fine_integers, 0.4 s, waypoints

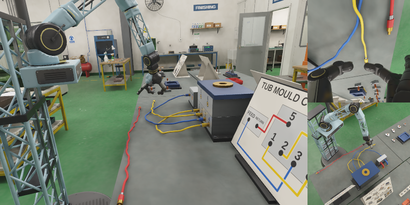R 648 312 98, 16 32 -93, -82 57 6, 27, tips 0 -26 158, 30 124 157, 0 24 161, -30 123 159. Camera 259 -1000 457, 26 92 -30, 96 -29 -5
64826,31250,9771,-13025,25084,3140,2687,0,-2615,15790,3034,12434,15670,0,2402,16054,-3034,12273,15881

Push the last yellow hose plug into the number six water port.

64359,38351,6368,-15213,24164,3367,2713,0,-2601,15800,3034,12442,15661,0,2383,16042,-3034,12526,15636
